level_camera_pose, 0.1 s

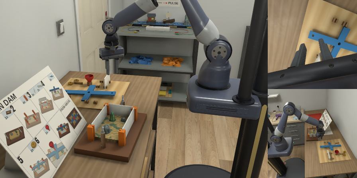R -105 490 1266, 0 100 -1, -90 0 -43, 33. Base. Camera 1492, 0 42 91, 100 -1 0
R474623566500600499410500457033 B500500500

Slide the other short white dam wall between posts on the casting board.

R469623583501600500402501482038
